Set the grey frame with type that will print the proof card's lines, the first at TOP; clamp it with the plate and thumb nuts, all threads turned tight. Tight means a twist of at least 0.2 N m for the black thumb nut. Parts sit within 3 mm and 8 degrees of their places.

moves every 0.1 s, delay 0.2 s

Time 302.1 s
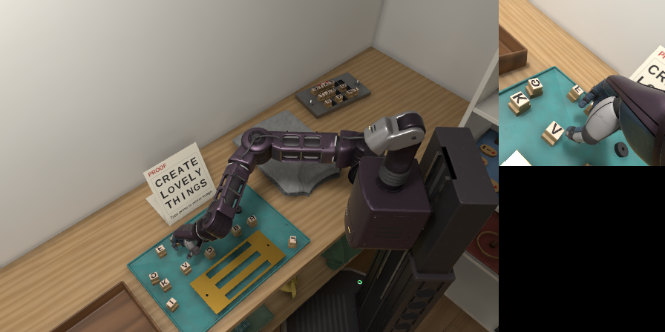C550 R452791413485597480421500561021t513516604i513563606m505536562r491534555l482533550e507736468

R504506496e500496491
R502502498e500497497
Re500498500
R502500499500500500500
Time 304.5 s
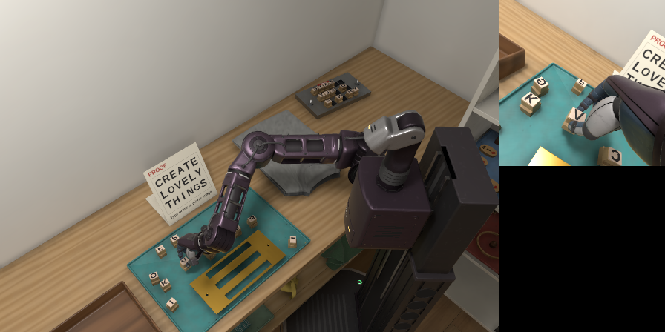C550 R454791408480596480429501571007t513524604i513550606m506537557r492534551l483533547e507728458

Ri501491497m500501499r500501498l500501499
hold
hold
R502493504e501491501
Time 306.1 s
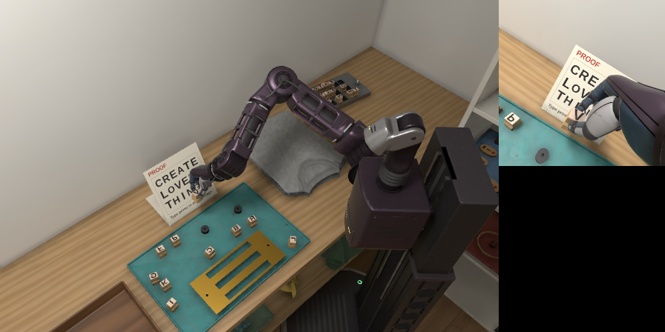C550 R463769456480596480431500572007t513524605i513550606m506538554r492535549l482534545e523703497

R527494566500502499500
R528496565
R530498564
R532500563500501500500
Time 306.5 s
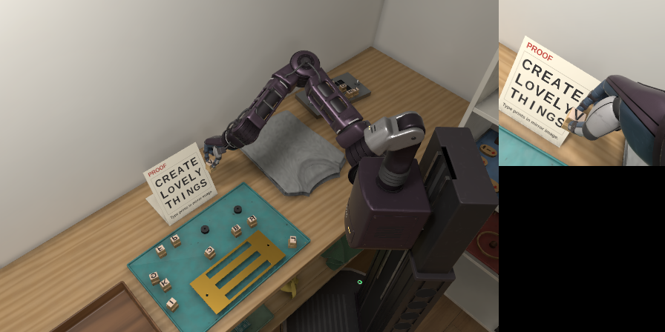C550 R472765482480596480432500573007t513524605i513550606m506538554r492535549l482534545e541706519

R534502562500502500500
R536503560
R538504559501502499500
R540505558501503499500
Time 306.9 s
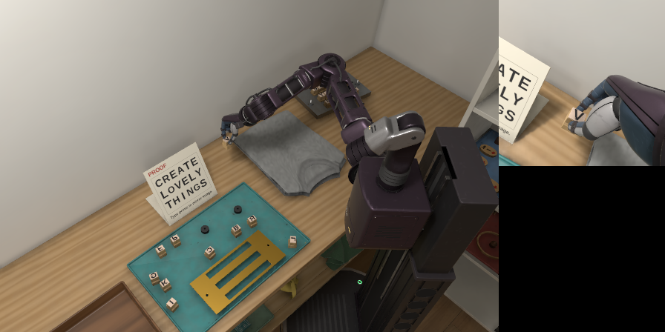C550 R483765504479596480433501574007t513524605i513550606m506538554r492535549l482534545e565719534

R543506557e559542502
R545507556500503500500e560525496
R549508557501503500500e562510492
R550508555501503500500t502508498i501492497r500501499l500501499e556504489
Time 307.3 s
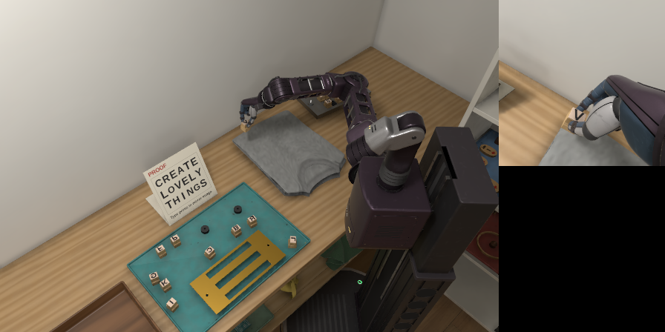C550 R500767529479596481434501576007t513524605i513550606m506538554r492535549l482534545e587739538

R550509551501503500500e549506486
R550509550501503500500e543510484
R551510548500503500500e538511483
R552512548500503499500e534510483
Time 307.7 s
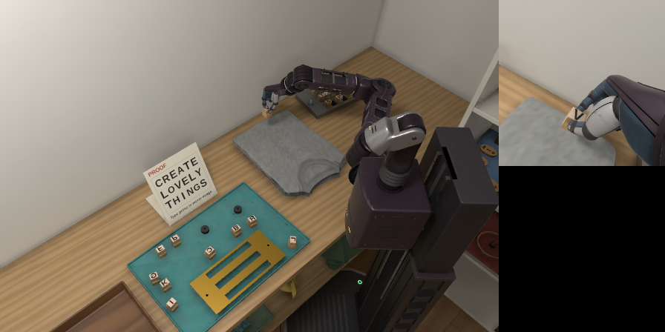C550 R520770550478596482438500578007t514524605i513550605m506538554r492535548l482535544e609743534

R552512547500503499500e526510485
R552512547501503500500
R552512546501503500500
R553512546501503500500
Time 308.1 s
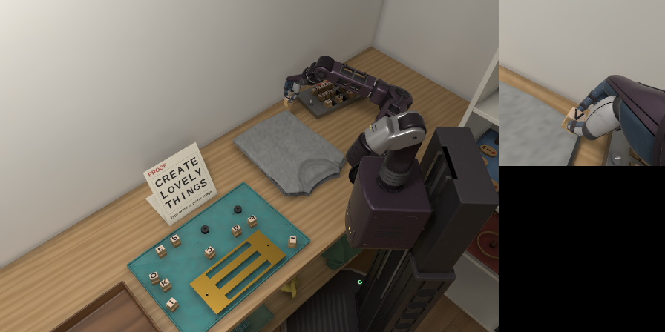C550 R541775569478596483441501580007t514524605i513550605m506538554r492535548l482535544e622747527

R552512546500503499500
R553512546500503499500e498505500
R552512546501503499500e491506504
R553513544
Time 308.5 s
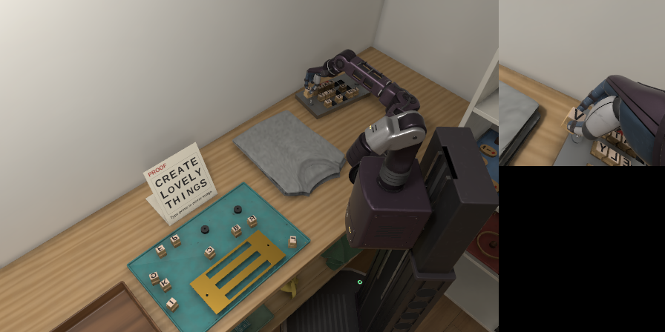C550 R559779585477596484443500582007t514524605i513550605m506538554r492535548l482535544e627749524

R552514541501502499500
R547514532501502499500
R539512523501503499500
R527509513t499509498i501492498
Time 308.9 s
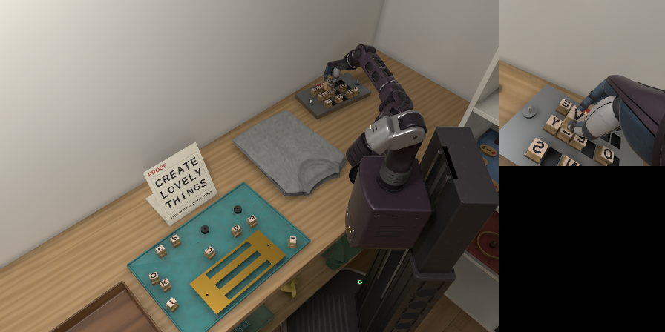C550 R583785604476596484446500584007t514524605i513550605m506538554r492535548l482535544e623750526

R516505507
R506502503
hold
hold
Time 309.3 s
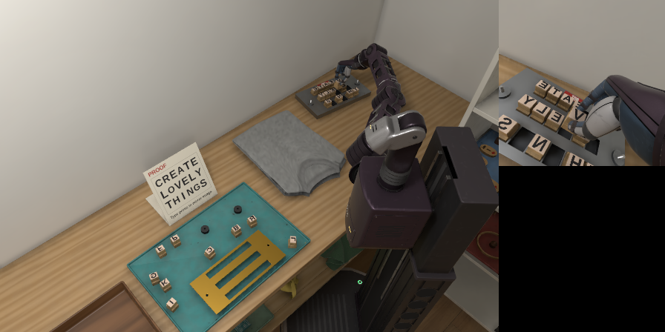C550 R593789609476596485448500585007t513524605i513551606m506538554r492535548l482535544e617748530

hold
hold
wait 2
R497499497
R497499496
